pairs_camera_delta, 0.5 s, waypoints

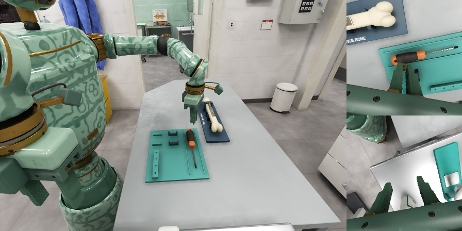R -180 126 265, 3 84 54, 100 2 -9, 51. L 83 14 690, 3 84 54, -38 51 -77, 8. Base. Camera 1345, -3 -84 -54

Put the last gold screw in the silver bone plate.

R: position x=+0 y=+0 z=+0 | L: position x=+79 y=-60 z=+77 rotation rx=-0.5 ry=-15.0 rz=-9.8 grip=-2 | base forward=+0 left=+0 turn_left=+0.0
